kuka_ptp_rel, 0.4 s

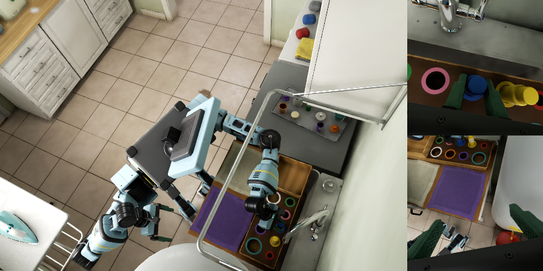R joints 146 75 -59 132 -59 91 -155, 340 -252 317, 42 40 -82, 69 -73 0, 110. L joints 121 18 -89 87 55 -88 86, 652 87 83, 56 17 -81, 29 -96 0, 29. Torso joints 363. Base. Camera 800 -235 1596, -43 25 -87, 71 68 -16

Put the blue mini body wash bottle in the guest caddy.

L: PTP_REL {A1 0.00, A2 0.02, A3 -0.03, A4 0.09, A5 -0.08, A6 -0.01, A7 0.08}
L: GRIP(44.7)
